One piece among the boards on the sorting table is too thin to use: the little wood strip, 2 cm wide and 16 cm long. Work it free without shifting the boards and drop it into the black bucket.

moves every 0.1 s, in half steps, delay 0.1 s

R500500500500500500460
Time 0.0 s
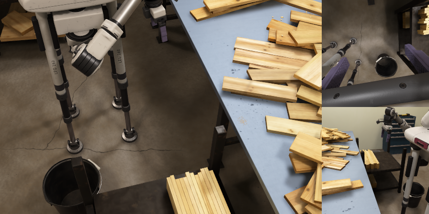C549 R500748562514599496535492407110e437738509

R504502502500500500460
R511504501501502499460
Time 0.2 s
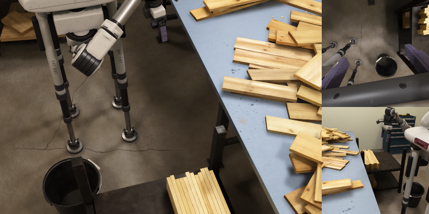C549 R500748562514599496535492407101e437738509

R523506501500506497460
R535510503502508496460
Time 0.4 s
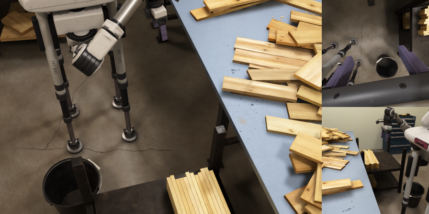C549 R501749562515599497534492406080e437738509

R554516506502510493460
R569520508502514493460
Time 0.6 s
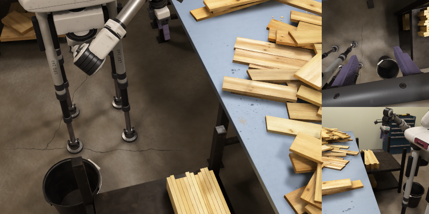C549 R506750563516599497531492405070e439738509

R583524509502516490460
R593528511502518487460
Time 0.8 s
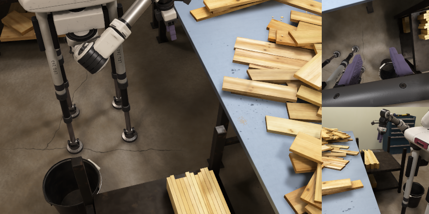C549 R514752563519598496525492404047e442737511

R599528508502520487460e564520515
R601528511502520487500e576532515
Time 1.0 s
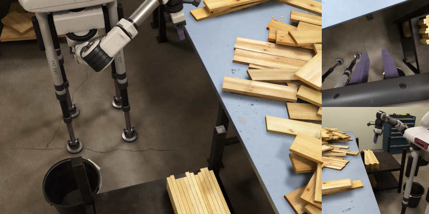C549 R527756565524597495516491402011e450738514

R601532511505520488500e566524519
R601530511504520486500e565528522
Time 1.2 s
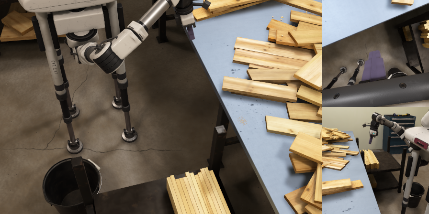C549 R538759566527596495508493401000e458741516

R602532508504520486500e570536524
R602536508503520489500e564530529
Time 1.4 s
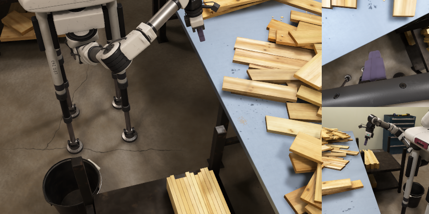C549 R549763567531595494501494400000e465745518

R599536508503520489500e555520531
R600536510502520487500e550518535
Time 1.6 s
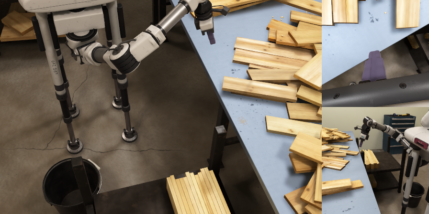C549 R559766568534594493493495400000e472747522

R597540507502518487500
R596544505502518487500
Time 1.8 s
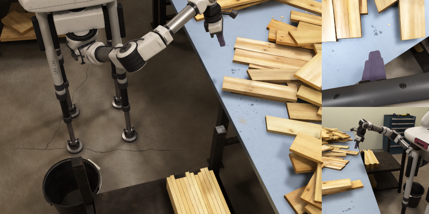C549 R567769568537593492487496401000e474747524

R588544505503516489500
R578544503503512492500
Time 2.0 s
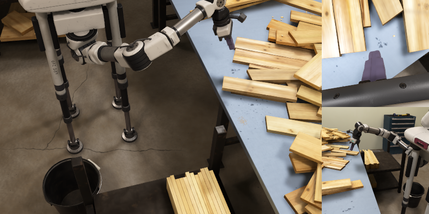C549 R579775569540591490480498402000e482751530

R562540501502510493500
R548534500500508494500
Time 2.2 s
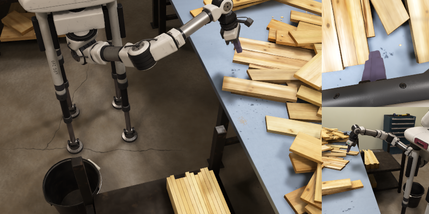C549 R585779569541590489477499403000e484753532

R534526499
R521518500500502497500
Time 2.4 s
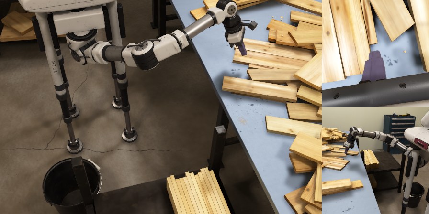C549 R590782569542590488474500403000e487755534

R511508501500502497500
hold
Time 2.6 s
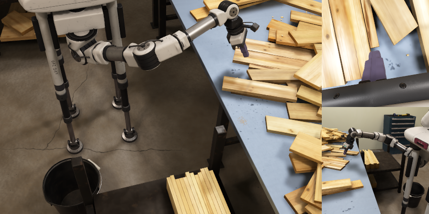C549 R592784569543589488473500404000e489756536

hold
R499502499
R503504497
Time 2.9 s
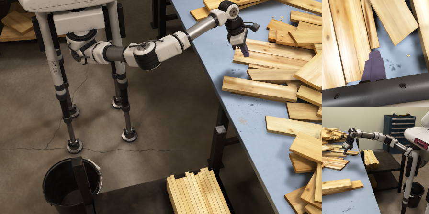C549 R592784569543589488473500404000e488756535

R509510498
R516518497
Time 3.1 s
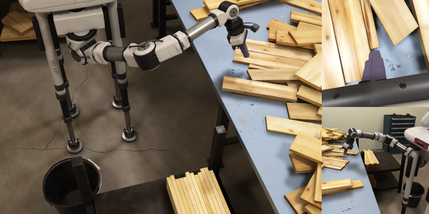C549 R592784569543589488473500404000e489756535

R522526494
R524530494500498500500
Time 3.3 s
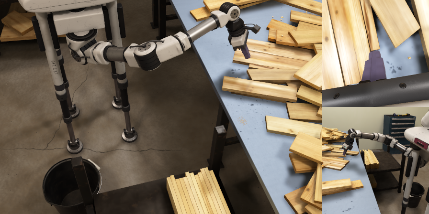C549 R594787568543589488473500404000e490758537

R526530496
R520526495
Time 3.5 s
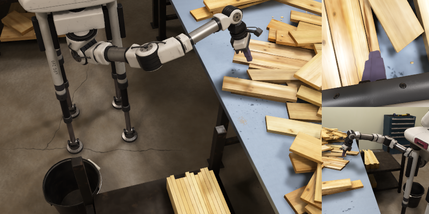C549 R596789568543589488474500403000e491759537

R513520496
R507516499
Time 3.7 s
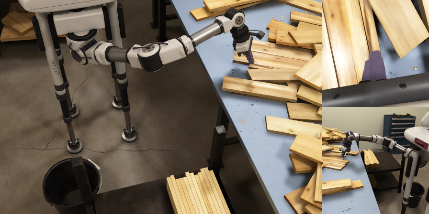C549 R599792567543589488474500403000e492761538

R504516499
R503514497
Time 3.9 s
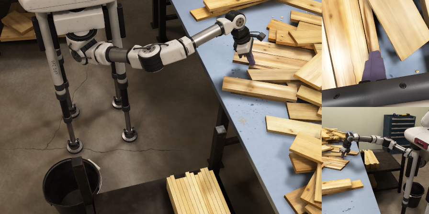C549 R600794567543589488474500403000e493762538

R500510497
R496512496
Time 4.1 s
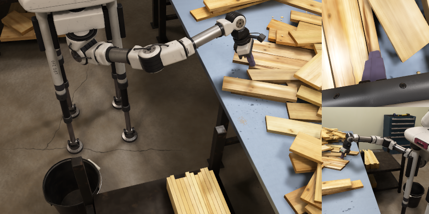C549 R600795567544589488474500403000e493762538

R490512492
R486512488
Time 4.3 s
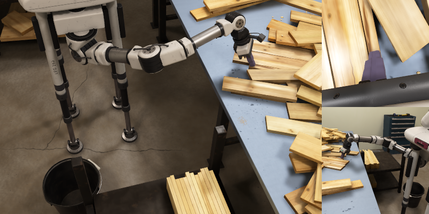C549 R599795567544589488474500403000e492762538

R485512486
R486510488
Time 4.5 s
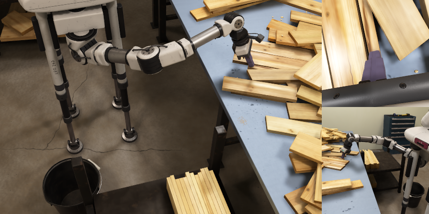C549 R598795566544589488474500403000e491762536

R489510491
hold
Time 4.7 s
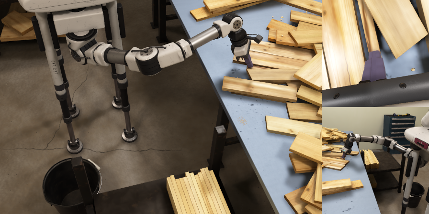C549 R597795565544589488474500403000e490762534

R497512497
hold
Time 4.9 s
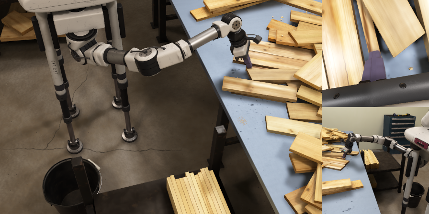C549 R596795565544589488474500403000e490762533

hold
R497506497
R494498500500500503528
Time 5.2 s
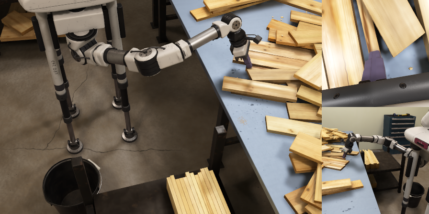C549 R596795565544589488474500403000e489762533

R486488502500498503500
R476476506500494500500
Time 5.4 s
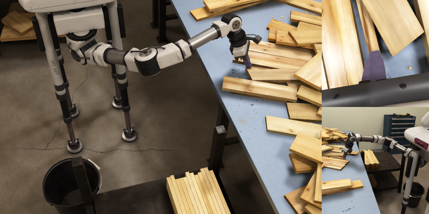C549 R595794565543589489475500403000e489762533

R468474507500492500500
R467478508500492500500
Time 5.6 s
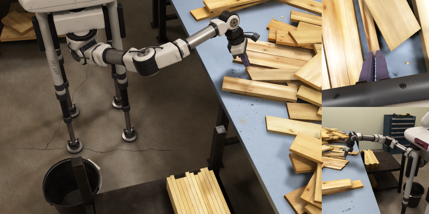C549 R591791565544589490478500402019e487760531

R474486507500494500500
R483492505500494500500
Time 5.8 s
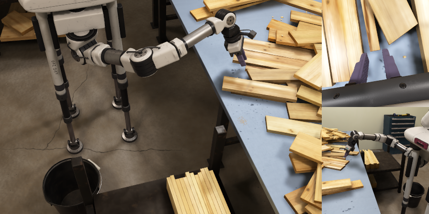C549 R589789566544589491480500402028e485759529

R491498502
hold
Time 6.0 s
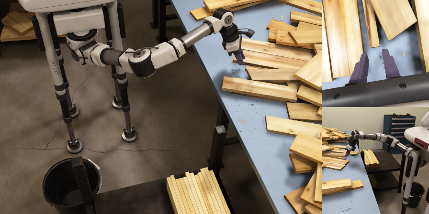C549 R587789566545589491482500402028e484758528

hold
hold
R503504500500502500500
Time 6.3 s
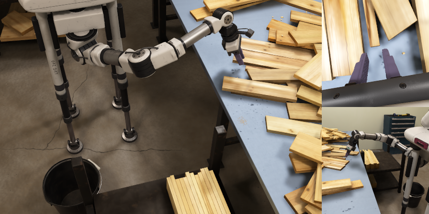C549 R587789567544589492482500402028e484758528

R506508500500504500500
R510516499500506500500
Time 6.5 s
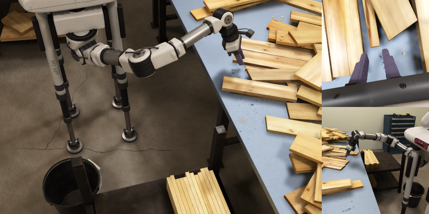C549 R588790567544589491480500402028e484759528

R513524499500506500500
R516526497
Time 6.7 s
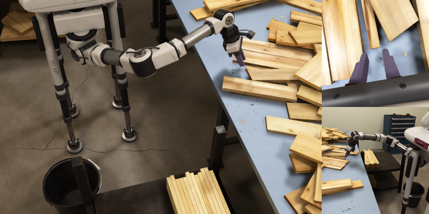C549 R589791567544589490479500402028e485759529

R514526495
R513522496
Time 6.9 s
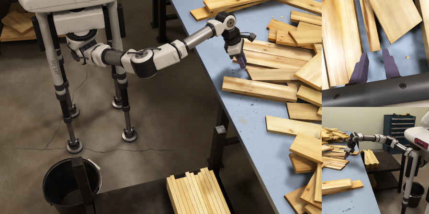C549 R590794566544589490478500403028e486760529

R511518498
R510512499
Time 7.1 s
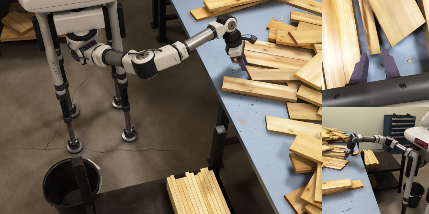C549 R592797566544589490478500403028e487762530

R507508499
hold
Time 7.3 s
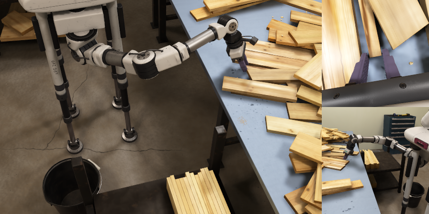C549 R593798566544589490478500403028e488763530

hold
R499500499500500500472
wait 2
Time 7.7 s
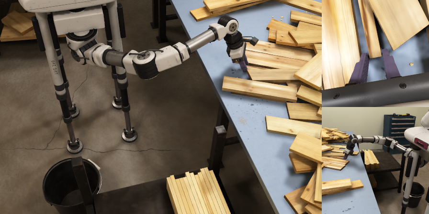C549 R593798565544589490478500403028e487763530

hold
hold
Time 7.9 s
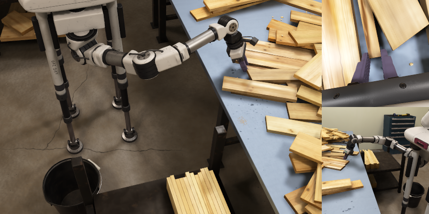C549 R593798565544589490478500403022e487763530

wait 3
R494500503
R484500503501500501500
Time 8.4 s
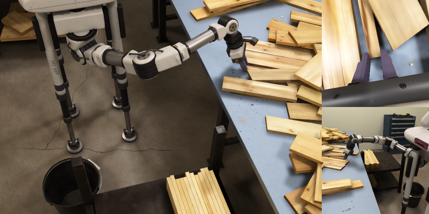C549 R593798565544589490478500402021e487763530

R471500507
R458502510
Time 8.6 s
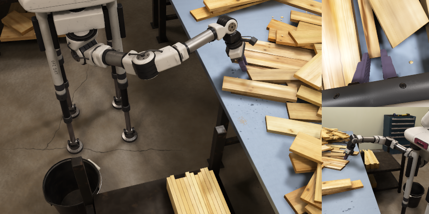C549 R591798566544589490478500403021e487763529

R444500513e475498469
R431500516
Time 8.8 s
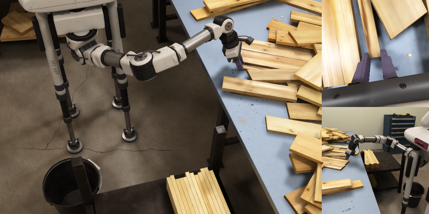C549 R585798567544589490478500402021e483762524

R423500518
R418500520
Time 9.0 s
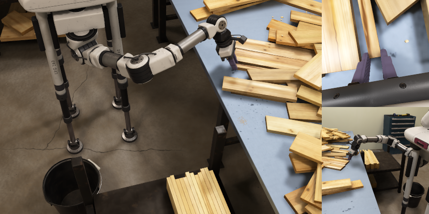C549 R580798568544589490478500403021e481762522

R418492520
R420482518
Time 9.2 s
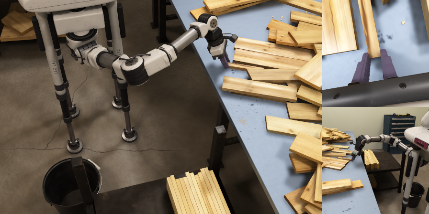C549 R569798571544589490478500402021e474759517

R435460515
R451444512
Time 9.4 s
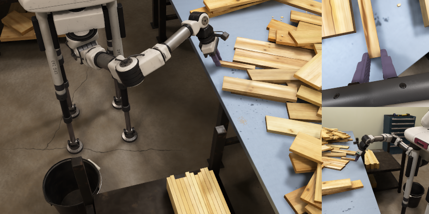C549 R560795573544589490478500402021e470757515

R463444509
R471456507
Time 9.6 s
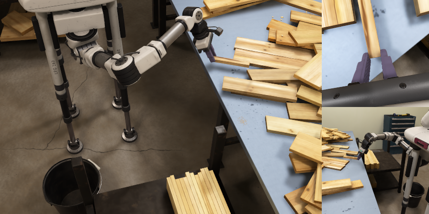C549 R557790574544589490478500402021e469755515

R483470505e499496501
R490482504e506508500
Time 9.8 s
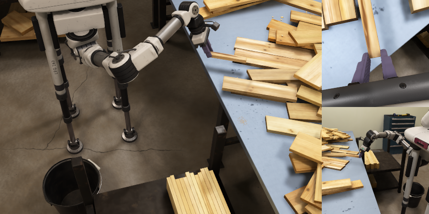C549 R553785575544589490478500402021e467752515

Re506508500
R500498500
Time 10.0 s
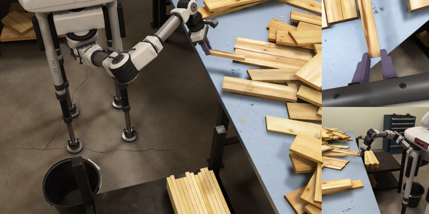C549 R552783575543590490478500402021e468753515

hold
hold
R497500497500504500500
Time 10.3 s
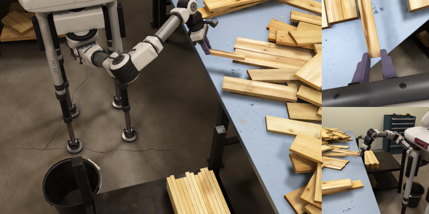C549 R552783575543590490478500402021e468754515

R493498495500508500500
R488498492500512500500
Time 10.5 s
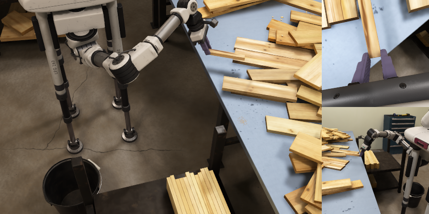C549 R551783575543590489476500403021e467753515

R482498489500516500500
R474498486501522501500
